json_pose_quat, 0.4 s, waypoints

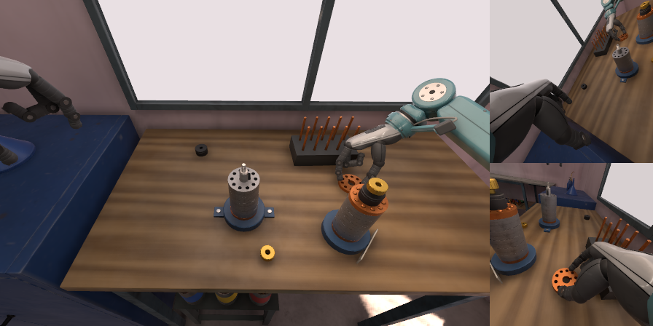R 521 -254 873, -50 13 -85, 36 93 -8, 23, tips 15 23 124, 15 77 125, 6 45 62. L 419 289 1077, 0 0 -100, -87 50 0, 48, tips 15 -3 124, 15 -90 125, 6 -44 74. Base. Head 1 46. Camera 189 1 1267, 69 1 -72, 2 -100 0
{"right": {"position": [0.521, -0.254, 0.873], "rotation": [0.269, -0.188, -0.944, -0.014], "gripper": 0.023, "thumb": [0.015, 0.023, 0.124], "index": [0.015, 0.077, 0.125], "middle": [0.006, 0.045, 0.062]}, "left": {"position": [0.419, 0.289, 1.077], "rotation": [0.001, -0.500, 0.866, -0.001], "gripper": 0.048, "thumb": [0.015, -0.003, 0.124], "index": [0.015, -0.090, 0.125], "middle": [0.006, -0.044, 0.074]}, "base": [0.000, 0.000, 0.000], "head": [0.017, 0.804]}

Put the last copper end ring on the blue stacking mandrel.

{"right": {"position": [0.515, -0.238, 0.975], "rotation": [0.260, -0.392, -0.879, -0.080], "gripper": 0.008, "thumb": [0.018, 0.046, 0.117], "index": [0.017, 0.055, 0.120]}, "left": {"gripper": 0.049, "middle": [0.006, -0.044, 0.073]}}
